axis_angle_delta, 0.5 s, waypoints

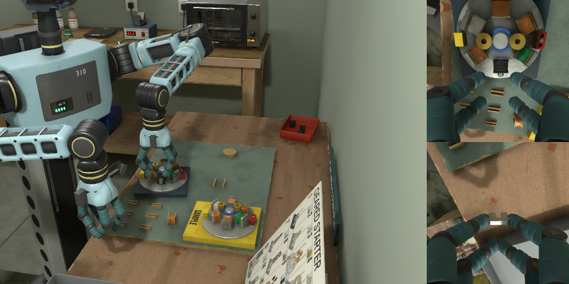R 551 -217 121, 0 0 -100, 98 20 0, 18, tips 19 -16 130, 19 18 131, -19 5 130, -19 -4 131. L 425 56 99, 0 0 -100, 76 65 0, 30, tips 18 23 131, 19 -23 131, -19 -23 131, -19 23 131. Base. Camera 1252 -618 733, -60 66 -46, 74 67 -1

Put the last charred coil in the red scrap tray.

right position: 0.0 0.2 0.0; rotation: 0.46 -0.48 0.75 0.1; gripper: 0.3; thumb: -0.1 2.8 -1.5; index: 0.0 -4.5 -3.4; middle: 0.0 -3.8 -3.5; ring: 0.0 4.0 -3.8
left position: 0.2 0.4 -2.5; rotation: 0.82 -0.03 0.57 0.9; gripper: 2.9; thumb: 0.0 0.0 0.0; index: 0.0 0.1 0.0; middle: 0.0 0.0 0.0; ring: 0.0 -0.1 0.0
base: 0.0 0.0 0.0
